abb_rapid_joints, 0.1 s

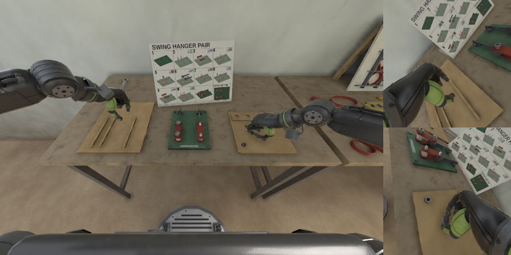R joints 111 76 -123 117 94 -41 -9, 425 -274 16, 0 -1 -100, 70 71 -1, 5, tips 18 32 106, 18 60 108, 6 44 65, -10 41 58, -21 40 53. L joints 126 68 -121 119 79 -56 40, 465 266 114, 0 0 -100, -97 26 0, 22, tips 15 -21 124, 15 -72 125, 7 -44 74, -10 -40 66, -21 -39 59. Torso joints 328. Base. Head 0 50. Camera 98 -1 462, 64 0 -77, 0 -100 0
T_ROB_R: MoveAbsJ [110.9,76.1,-122.5,117.1,93.9,-40.6,-8.8], vmax, fine, tool0;
T_ROB_R: g_MoveTo 4.8;
T_ROB_R: Set_thumb [17.7,32.4,106.1];
T_ROB_R: Set_index [18.4,60.2,107.9];
T_ROB_R: Set_middle [6.2,44.3,64.7];
T_ROB_R: Set_ring [-10.1,40.9,58.4];
T_ROB_R: Set_little [-21.5,40.4,53.0];
T_ROB_L: MoveAbsJ [125.6,68.4,-121.0,119.2,79.4,-55.9,39.7], vmax, fine, tool0;
T_ROB_L: g_MoveTo 21.5;
T_ROB_L: Set_thumb [14.7,-21.2,124.0];
T_ROB_L: Set_index [15.2,-71.9,125.2];
T_ROB_L: Set_middle [6.7,-43.6,74.1];
T_ROB_L: Set_ring [-9.9,-40.3,66.3];
T_ROB_L: Set_little [-21.1,-38.9,59.4];
Set_torso [327.9];
Set_base [0.0,0.0,0.0];
Set_head [0.0,49.9];

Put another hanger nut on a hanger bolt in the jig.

T_ROB_R: MoveAbsJ [110.3,70.3,-119.3,115.2,101.3,-42.3,-16.2], vmax, fine, tool0;
T_ROB_R: g_MoveTo 0.0;
T_ROB_R: Set_thumb [17.6,34.4,104.7];
T_ROB_R: Set_index [18.3,56.0,106.5];
T_ROB_R: Set_middle [6.2,44.3,64.6];
T_ROB_R: Set_ring [-10.4,41.0,58.2];
T_ROB_R: Set_little [-21.3,41.1,52.2];
T_ROB_L: g_MoveTo 21.3;
T_ROB_L: Set_thumb [14.6,-20.9,124.0];
T_ROB_L: Set_index [15.2,-71.8,125.2];
T_ROB_L: Set_middle [6.6,-43.7,73.6];
T_ROB_L: Set_ring [-9.9,-40.4,66.3];
T_ROB_L: Set_little [-20.9,-38.8,59.4];
Set_base [-0.1,0.1,0.0];
